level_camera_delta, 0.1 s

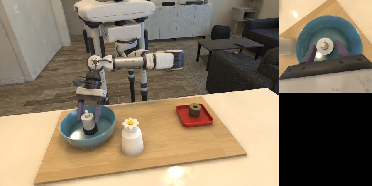R -224 453 560, -14 80 -58, -97 0 25, 63. Camera 1450, -2 52 85, 100 4 0

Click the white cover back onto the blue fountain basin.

R506463512500500500504
